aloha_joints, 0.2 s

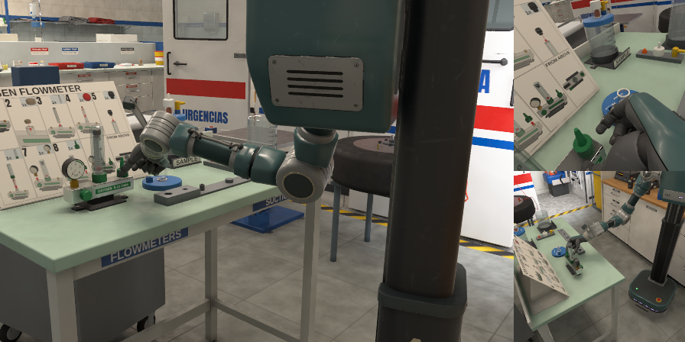R joints 12 23 -3 92 -21 -66 115, 616 -391 76, 73 0 -68, 1 -100 1, 24, tips 15 20 125, 15 73 125, 6 44 74, -10 41 66, -22 40 59. Torso joints 766. Base. Camera -106 653 395, 34 -91 -25, -94 -35 2
[0.210, 0.403, -0.051, 1.614, -0.361, -1.145, 1.999, 0.25, 0.015, 0.020, 0.125, 0.015, 0.073, 0.125, 0.006, 0.044, 0.074, -0.010, 0.041, 0.066, -0.022, 0.040, 0.059, 0.766, 0.000, 0.000, 0.000]

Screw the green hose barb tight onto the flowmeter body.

[0.161, 0.432, -0.040, 1.707, -0.333, -1.193, 1.993, 0.25, 0.015, 0.020, 0.125, 0.015, 0.072, 0.125, 0.006, 0.044, 0.074, -0.010, 0.041, 0.065, -0.021, 0.039, 0.060, 0.766, 0.000, 0.000, 0.000]
